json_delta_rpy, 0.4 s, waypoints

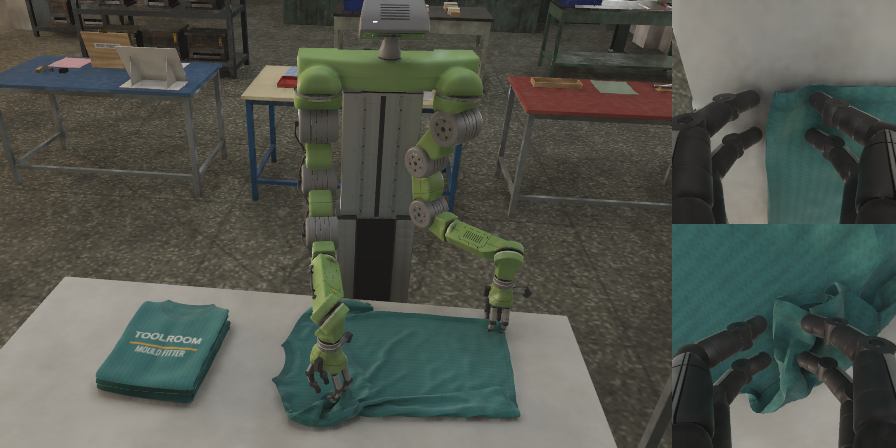R 566 -163 45, 0 -1 -100, 61 79 0, 27, tips 18 -21 146, 18 22 146, -18 20 146, -18 -20 146. L 270 353 17, 0 -1 -100, 99 -12 0, 40, tips 18 28 147, 18 -28 147, -18 -28 146, -18 28 146. Base. Camera 1594 -169 1160, -86 2 -51, 1 100 1

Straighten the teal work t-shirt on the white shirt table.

{"right": {"position": {"x": 0.3, "y": -0.3, "z": -23.5}, "rotation": {"roll": 0.0, "pitch": 0.1, "yaw": -1.4}, "grip": 0.24, "thumb": {"thumb_x": 0.0, "thumb_y": -2.6, "thumb_z": 0.3}, "index": {"index_x": 0.0, "index_y": 1.3, "index_z": 0.4}, "middle": {"middle_x": 0.0, "middle_y": 2.6, "middle_z": 0.9}, "ring": {"ring_x": 0.0, "ring_y": -2.6, "ring_z": 0.9}}, "left": {"position": {"x": 0.1, "y": 0.2, "z": -0.4}, "thumb": {"thumb_x": 1.0, "thumb_y": 1.0, "thumb_z": -1.0}, "index": {"index_x": 0.0, "index_y": -0.5, "index_z": 0.0}, "middle": {"middle_x": 0.0, "middle_y": -0.3, "middle_z": 0.1}, "ring": {"ring_x": 0.0, "ring_y": 0.0, "ring_z": 0.3}}, "base": {"forward": 0.1, "left": 0.0, "turn_left": 0.0}}
